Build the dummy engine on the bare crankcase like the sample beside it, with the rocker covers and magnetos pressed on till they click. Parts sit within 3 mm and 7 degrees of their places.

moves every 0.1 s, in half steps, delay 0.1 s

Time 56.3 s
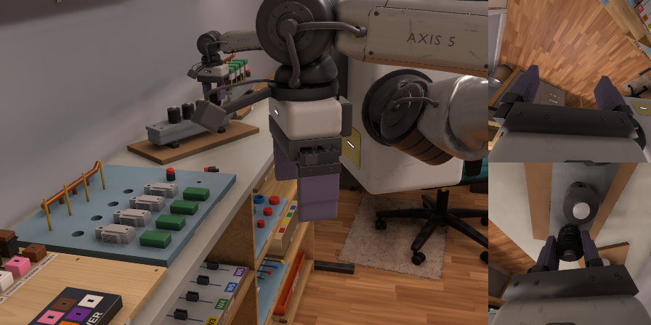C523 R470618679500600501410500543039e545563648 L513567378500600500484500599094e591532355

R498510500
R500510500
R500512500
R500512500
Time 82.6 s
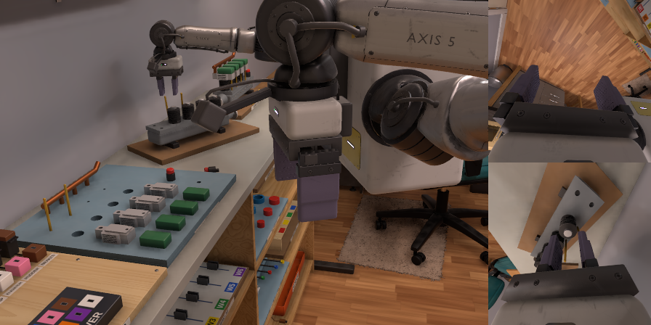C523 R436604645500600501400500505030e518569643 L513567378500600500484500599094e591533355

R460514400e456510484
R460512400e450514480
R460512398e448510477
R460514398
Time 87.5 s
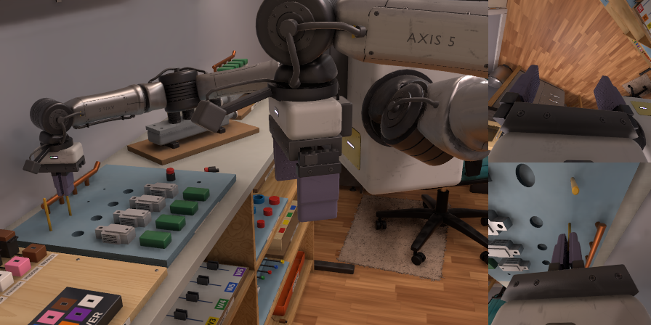C523 R391629526500600500400500506005e456584575 L513567378500600500484500599094e591532355

R500474502
R500464512
R502460529
R507466557
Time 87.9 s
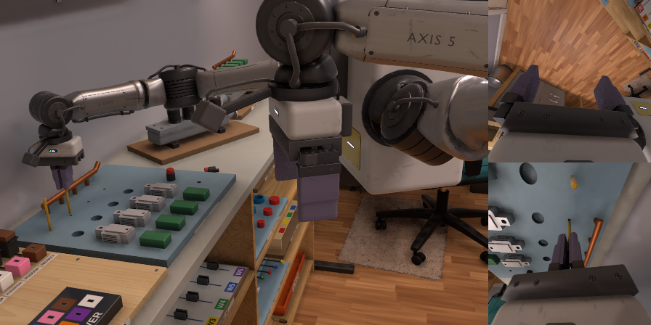C523 R391624527500600500400500505005e456582576 L513567378500600500484500599094e591532355

R512472582
R514474596
R514474600
R516474601
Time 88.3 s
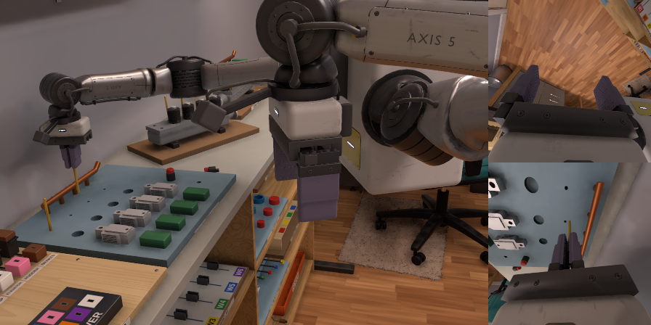C523 R393617543500600500400500506005e460579590 L513567378500600500484500599094e591532355

R522474599
R526472598
R530472598
R536472597
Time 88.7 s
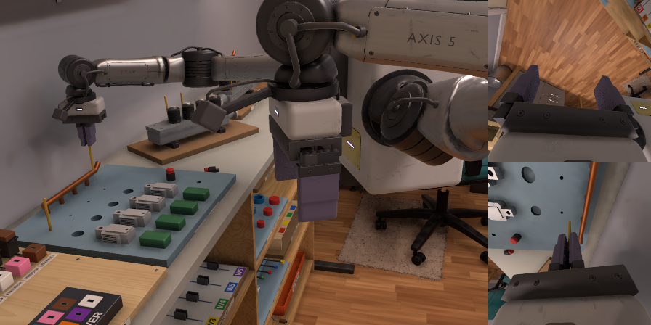C523 R397611565499600500400499505005e468576605 L513567378500600500484500599094e591532355

R540474596
R541474594
R539472592
R541472594
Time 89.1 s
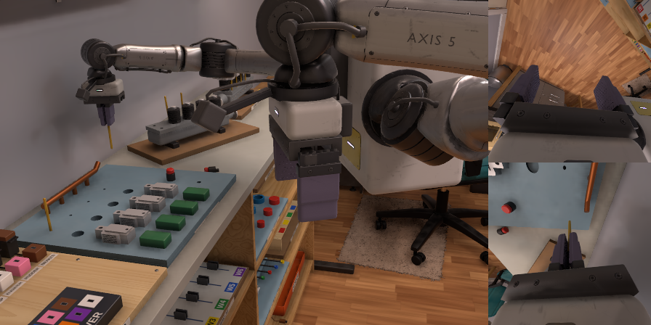C523 R406605587499600500400499505005e479573619 L513567378500600500484500599094e591532355

R541472594
R541472594
R541472594
R541474594
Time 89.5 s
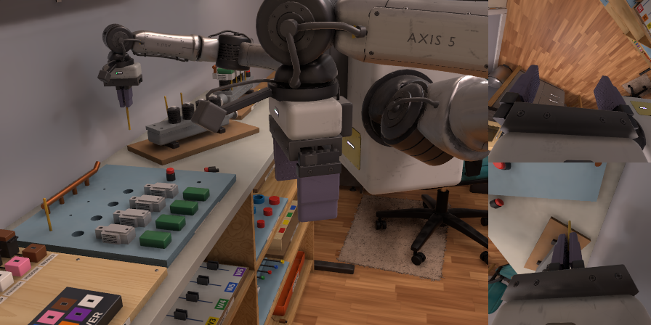C523 R414599607500600500400500505005e491571630 L513567378500600500484500599094e591532355

R541474594
R541472594
R541472594
R541474594
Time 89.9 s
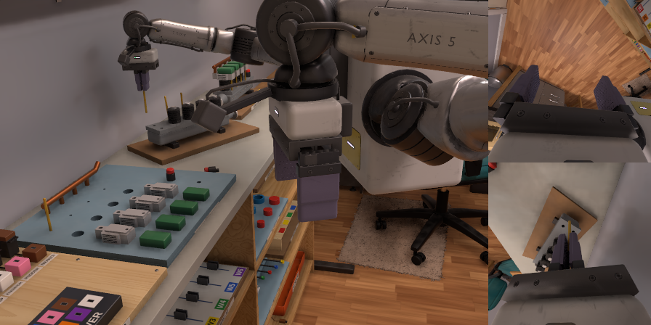C523 R423593628500600500400500505005e502568637 L513567378500600500484500599094e591532355

R543474594
R549476589
R558482584
R564490583
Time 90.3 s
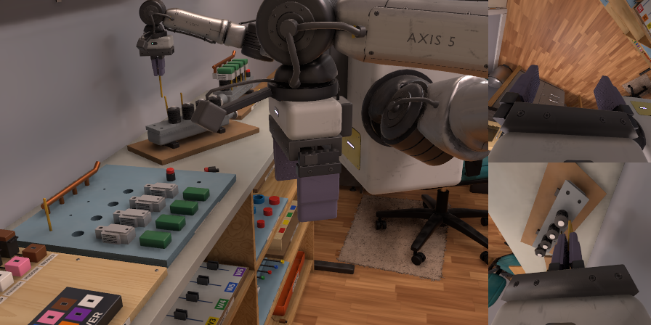C523 R433587648500600500400500505005e511566641 L513567378500600500484500599094e591532355

R566498581
R565512579
R559526574
R546548554
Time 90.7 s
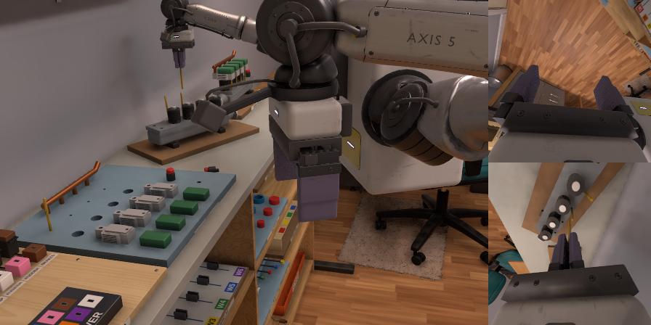C523 R449588669500600500400500505005e525565645 L513567378500600500484500599094e591532355

R528566534
R512568514
R503556504
R500540500
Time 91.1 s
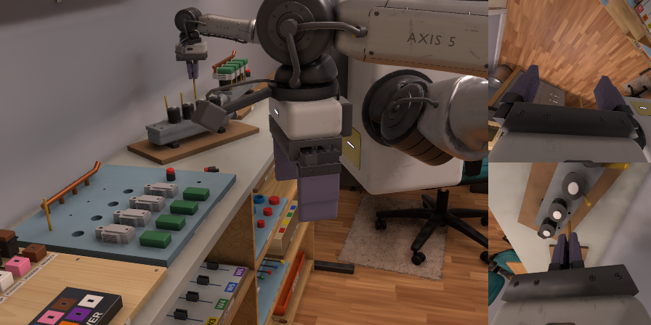C523 R454600675500600500400500505005e530565646 L513567378500600500484500599094e591532355

R500524500
R500512500
hold
hold
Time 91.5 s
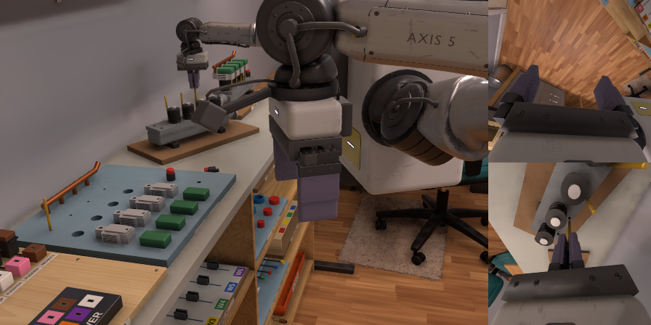C523 R454606675500600500400500505005e531566647 L513567378500600500484500599094e591532355

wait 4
R500502500
R500506500
R500510500
R500510500
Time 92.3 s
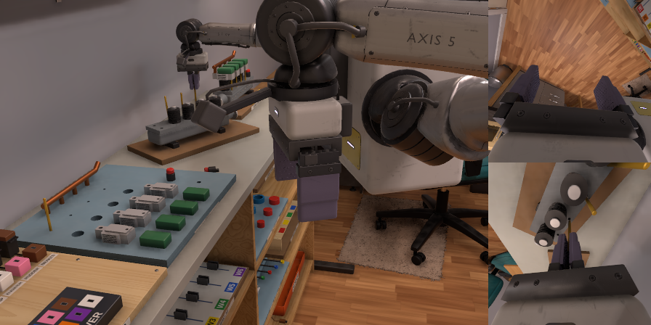C523 R454607675500600500400500505005e531566647 L513567378500600500484500599094e591532355

R500510498
R500510498
R500510500
R500508500
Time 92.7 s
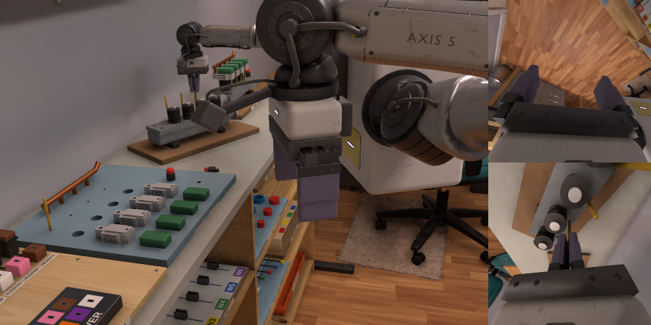C523 R454609675500600500400500505005e531566647 L513567378500600500484500599094e591532355

R500510500
R500510500
R500512500
R500510500
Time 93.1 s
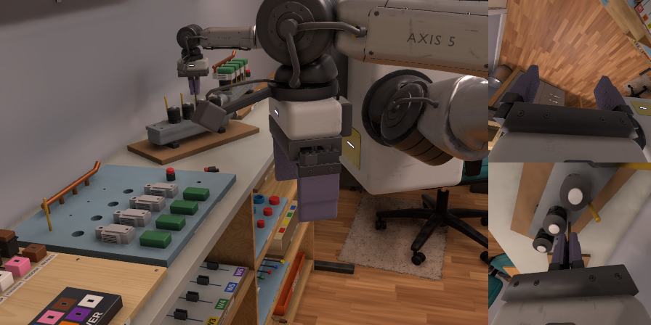C523 R454611675500600500400500506005e531566647 L513567378500600500484500599094e591532355

R500508500
hold
hold
hold
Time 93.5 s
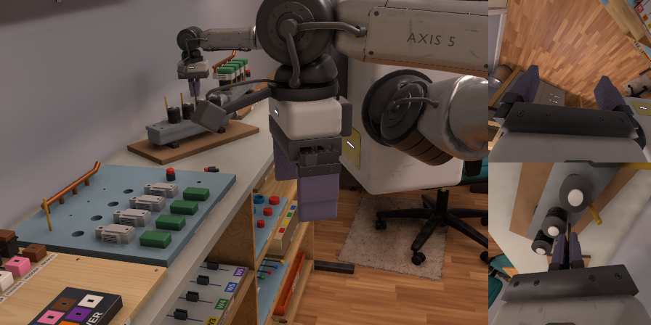C523 R454613675500600500400500506005e531566647 L513567378500600500484500599094e591532355

hold
R500500500500500500515
hold
hold
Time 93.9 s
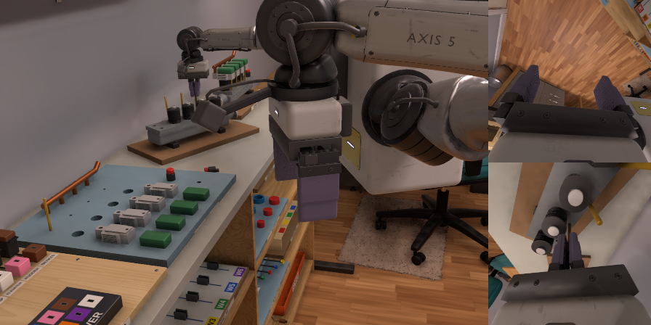C523 R454613675500600500400500506005e531566647 L513567378500600500484500599094e591532355

hold
hold
hold
R500498500
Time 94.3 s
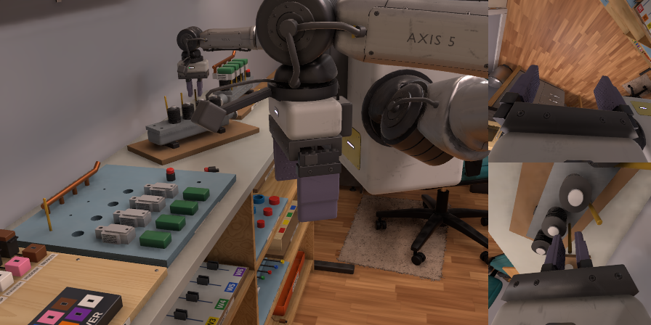C523 R454613675500600500400500506020e531566647 L513567378500600500484500599094e591532355

R500488500
R500474500500500500510
R498458498
R494452487
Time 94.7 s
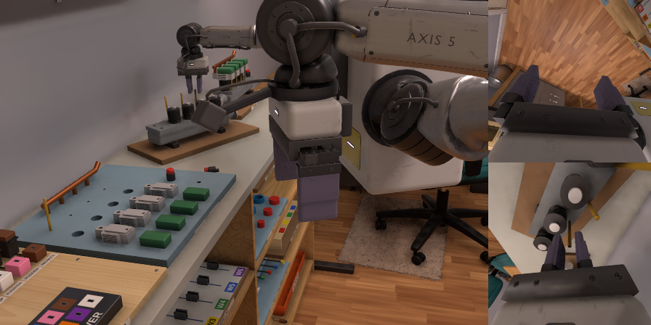C523 R454609675500600500400500506020e531566647 L513567378500600500484500599094e591532355

R481468457
R469490428500498500491
R461504408
R460506402
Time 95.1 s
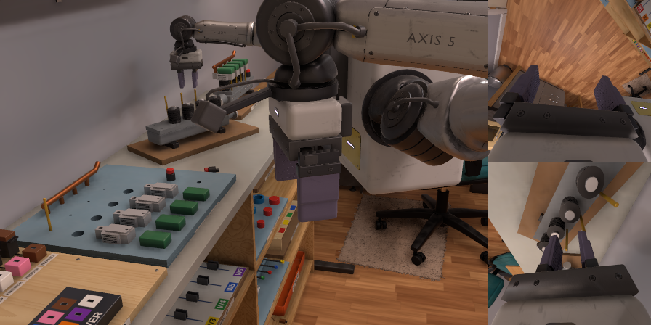C523 R449603663500600500400500505030e530565646 L513567378500600500484500599094e591532355

R460508402
R460510404498500500507
R458510404
R458510402e453506486
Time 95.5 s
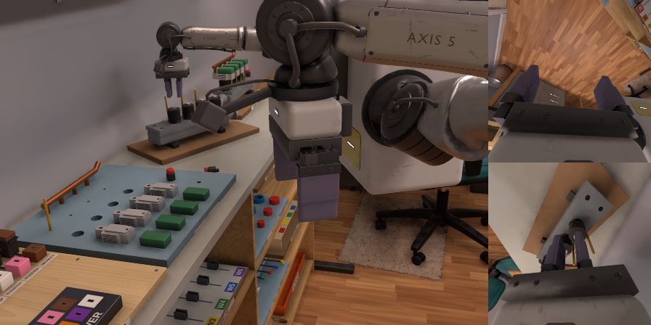C523 R441605642500600500400500505020e523567645 L513567378500600500484500599094e591532355

R460510402e450504484 Le500496500
R460512404e446508483
R460510404e440508478
R460508402
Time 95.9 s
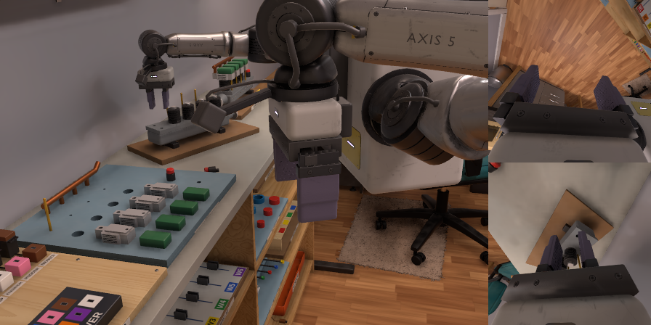C523 R431608618500600500400500505030e509569640 L513567378500600500484500599094e591532355

R458510402
R458512404
R460510404
R460510402
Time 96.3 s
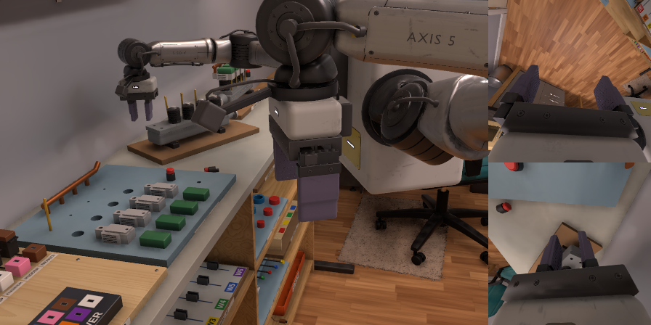C523 R422610596500600500400500505030e495572632 L513567378500600500484500599094e591532355

R460512402
R460512404
R460510404
R458510404500500500500
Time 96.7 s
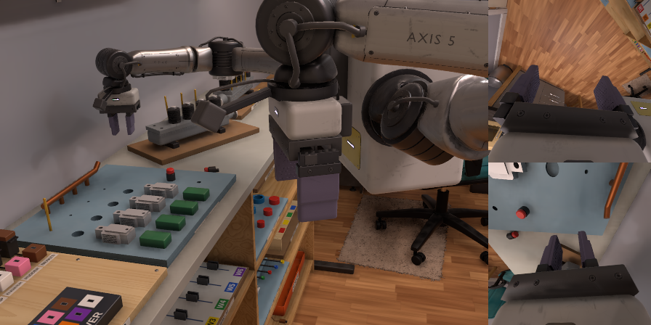C523 R414612577500600500400500505030e484574624 L513567378500600500484500599094e591532355

R458510402e440504432
R460510402e442500428
R460510404
R460510404
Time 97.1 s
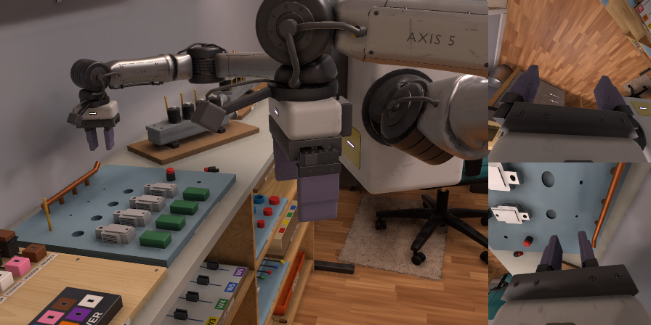C523 R405614556500600500400500505030e470575608 L513567378500600500484500599094e591532355

R460510402
R460510402
R460510404
R460510404
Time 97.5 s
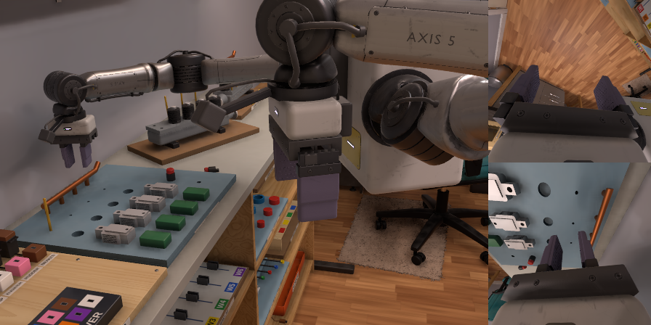C523 R395617532500600500400500505030e458576584 L513567378500600500484500599094e591532355

R463510411
R466508419
R472506434
R478504449
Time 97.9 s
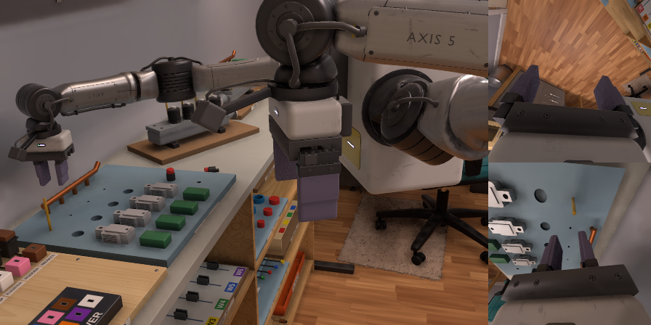C523 R388619515501600500400501505030e454576567 L513567378500600500484500599094e591532355

R484504466
R489502476
R495502489
hold
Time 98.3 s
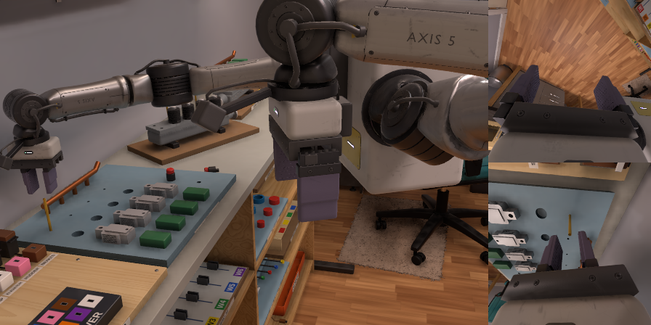C523 R385619508500600500400500505030e453575555 L513567378500600500484500599094e591532355

hold
R500500500
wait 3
R500510500500500500492
R498524500
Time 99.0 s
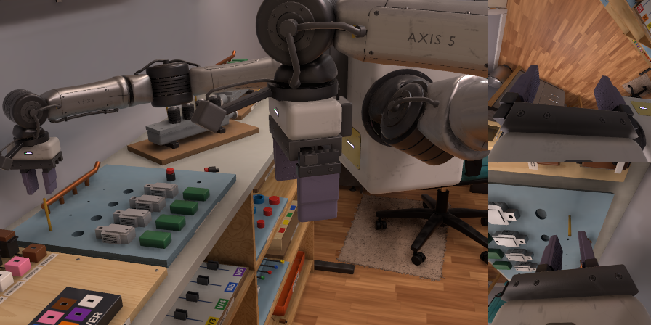C523 R385619508500600500400500505030e453575554 L513567378500600500484500599094e591532355

R500534498
R500538498
R498532502
R500522502
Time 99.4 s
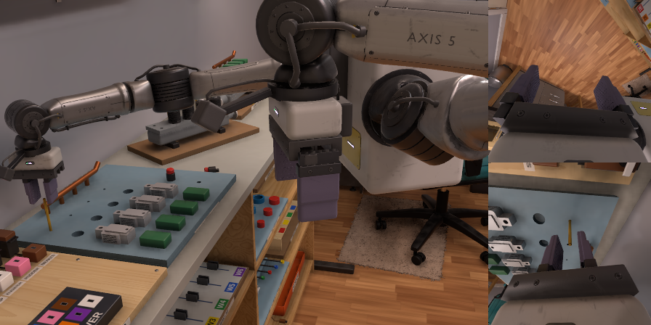C523 R385626508500600500400500505023e453578553 L513567378500600500484500599094e591532355

R500510500
hold
hold
R500500500500500500478
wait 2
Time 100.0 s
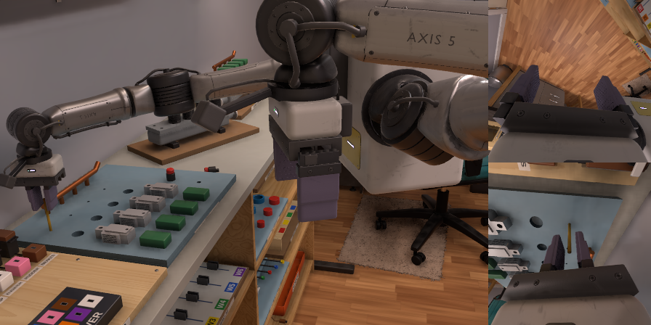C523 R385629508500600500400500505022e453580553 L513567378500600500484500599094e591532355

hold
hold
hold
R500496500
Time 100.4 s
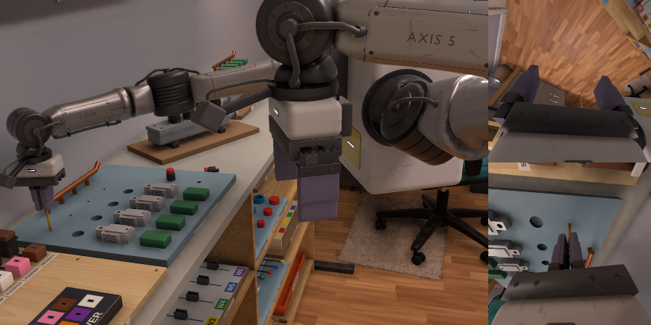C523 R385629508500600500400500505005e453580553 L513567378500600500484500599094e591532355

R500486500
R500472500
R500456500
R500442502
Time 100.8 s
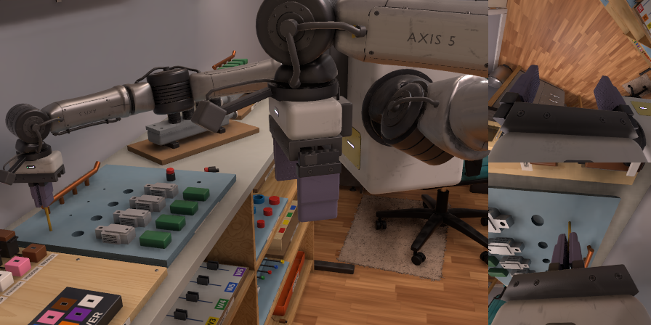C523 R385625508500600500400500505005e453577554 L513567378500600500484500599094e591532355

R507426505
R519416508
R548432522
R576456538
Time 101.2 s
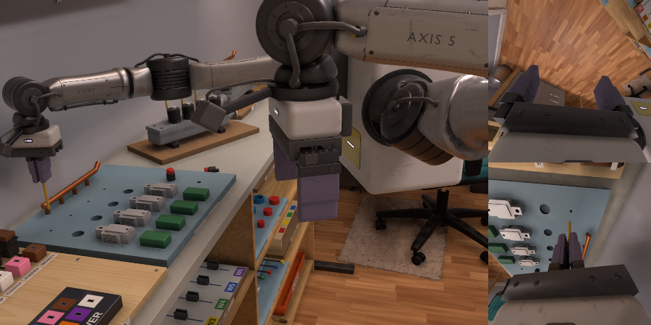C523 R387611509500600500400500505005e452571558 L513567378500600500484500599094e591532355

R591474546
R595482546
R597486546
R597488546
